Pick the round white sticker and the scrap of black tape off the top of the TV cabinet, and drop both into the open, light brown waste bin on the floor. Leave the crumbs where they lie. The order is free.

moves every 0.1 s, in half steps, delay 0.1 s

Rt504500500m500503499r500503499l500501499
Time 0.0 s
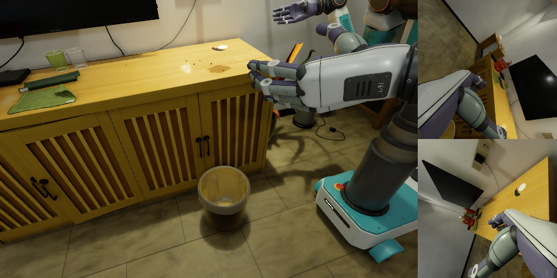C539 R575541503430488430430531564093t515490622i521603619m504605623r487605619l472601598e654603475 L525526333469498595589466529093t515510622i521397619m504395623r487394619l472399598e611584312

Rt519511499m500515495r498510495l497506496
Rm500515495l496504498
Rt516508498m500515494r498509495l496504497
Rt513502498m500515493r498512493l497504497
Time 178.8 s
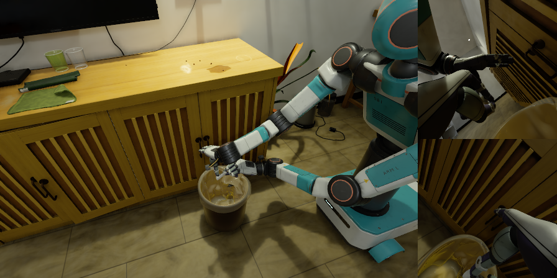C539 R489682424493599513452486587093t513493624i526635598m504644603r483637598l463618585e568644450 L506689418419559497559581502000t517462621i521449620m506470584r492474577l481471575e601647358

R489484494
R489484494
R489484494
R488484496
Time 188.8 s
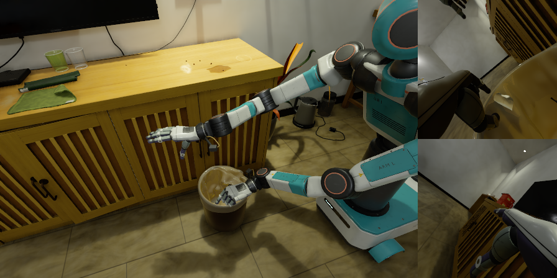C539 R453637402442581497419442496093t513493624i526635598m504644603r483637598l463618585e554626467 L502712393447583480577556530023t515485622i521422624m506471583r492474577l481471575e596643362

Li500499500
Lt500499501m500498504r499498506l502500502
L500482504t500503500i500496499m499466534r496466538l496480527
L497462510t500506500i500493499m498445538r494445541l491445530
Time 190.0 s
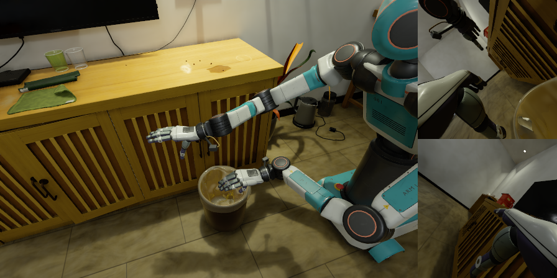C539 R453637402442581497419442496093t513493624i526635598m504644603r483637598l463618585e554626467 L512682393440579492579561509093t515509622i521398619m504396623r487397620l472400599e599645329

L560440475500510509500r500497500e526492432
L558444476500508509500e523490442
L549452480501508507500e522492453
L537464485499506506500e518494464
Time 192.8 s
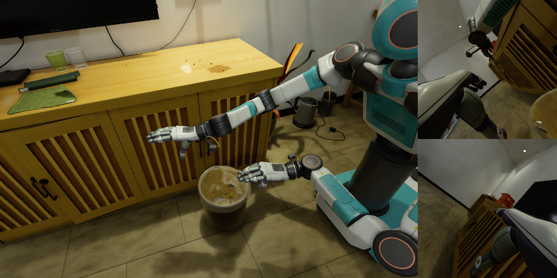C539 R452637402442581497419442496093t513493624i526635598m504644603r483637598l463618585e554626467 L528665386433574498574567501093t515510622i521397619m504395623r487394620l472398598e607642309

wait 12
R500498500
done
